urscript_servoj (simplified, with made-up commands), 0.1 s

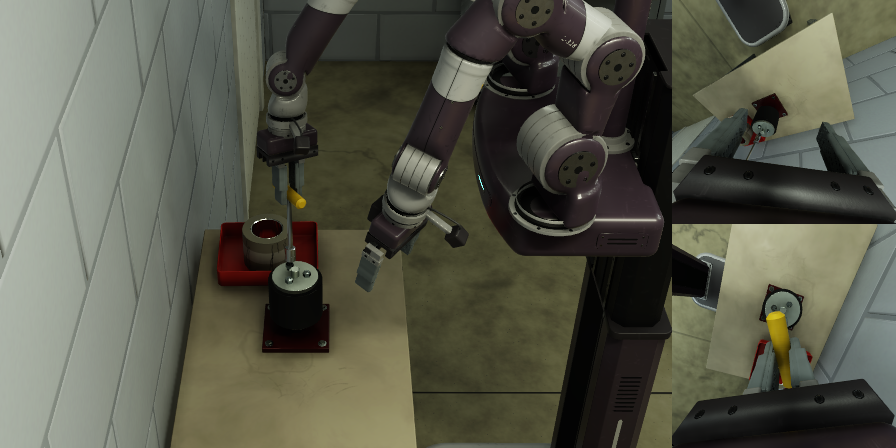R joints -17 38 18 90 17 32 63, 471 -31 287, 0 16 -99, 87 49 7, 19. L joints 16 -13 53 120 50 19 -101, 310 201 327, 18 -21 -96, 61 79 -6, 94. Torso joints 909. Base. Camera 385 1450 1367, 0 -79 -61, -100 0 0
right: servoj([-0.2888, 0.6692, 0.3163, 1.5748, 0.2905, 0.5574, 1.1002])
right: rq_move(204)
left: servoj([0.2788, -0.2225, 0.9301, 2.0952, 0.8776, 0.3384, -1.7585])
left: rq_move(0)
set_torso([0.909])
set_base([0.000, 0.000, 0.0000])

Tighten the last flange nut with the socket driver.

right: servoj([-0.2879, 0.6798, 0.2940, 1.5887, 0.2936, 0.5553, 1.0962])
right: rq_move(255)
set_base([0.000, 0.000, -0.0001])
